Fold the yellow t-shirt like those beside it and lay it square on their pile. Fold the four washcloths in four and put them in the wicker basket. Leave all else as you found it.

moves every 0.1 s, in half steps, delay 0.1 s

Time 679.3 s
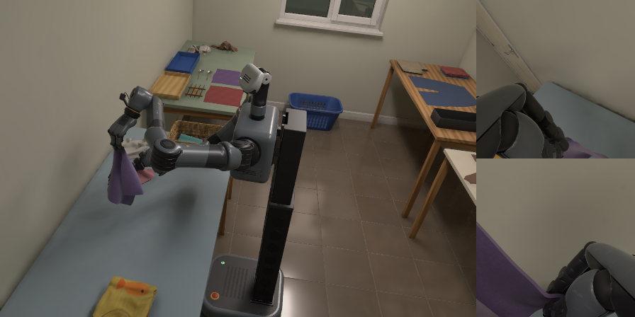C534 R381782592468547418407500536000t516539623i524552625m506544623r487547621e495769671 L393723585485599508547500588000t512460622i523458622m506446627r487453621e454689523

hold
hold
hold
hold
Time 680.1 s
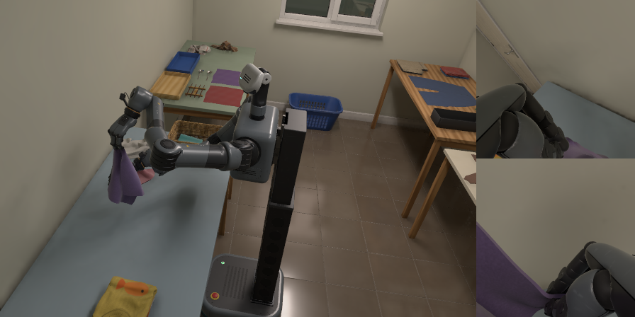C534 R381782592468547418407500536000t516540623i524552625m506543622r487547621e495769671 L393723585485599508547500588000t512460622i523458622m506446627r487453621e454689523

hold
hold
hold
hold
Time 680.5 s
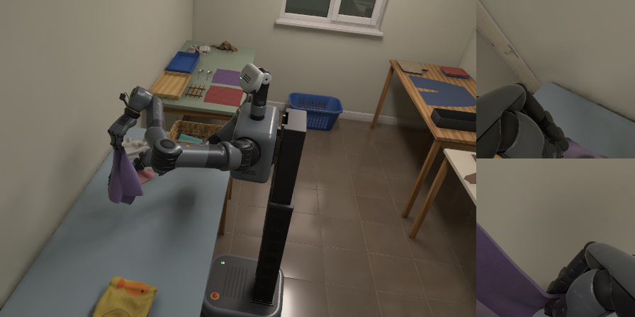C534 R381782592468547418407500536000t516540623i524552625m506543622r487547621e495769671 L393723585485599508547500588000t512460622i523458622m506446627r487453621e454689523

hold
hold
hold
hold
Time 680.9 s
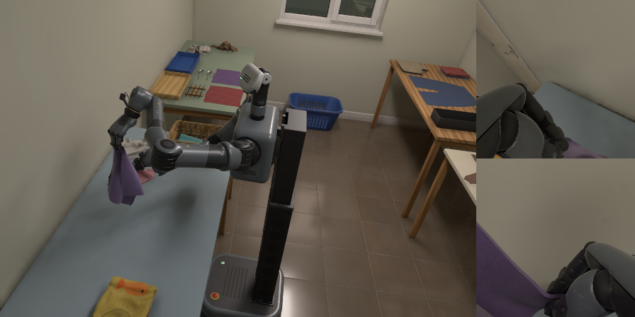C534 R381782592468547418407500536000t516540623i524552625m506543622r487547621e495769671 L393723585485599508547500588000t512460622i523458622m506446627r487453621e454689523

hold
hold
hold
hold
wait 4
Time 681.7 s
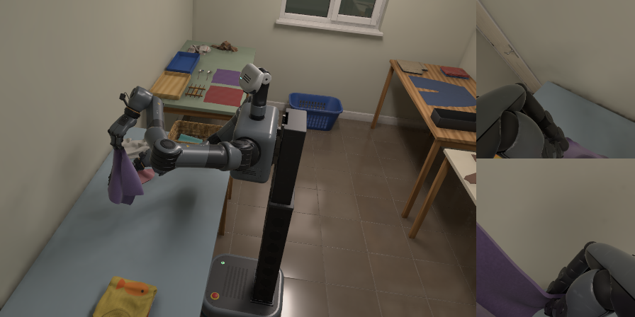C534 R381782592468547418407500536000t516540623i524552625m506543622r487547621e495769671 L393723585485599508547500588000t512460622i523458622m506446627r487453621e454689523

hold
hold
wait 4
R504494507504498498500 L503496491500506500500e509492484
R510490512508498497500 L507494481503512500500e519484471
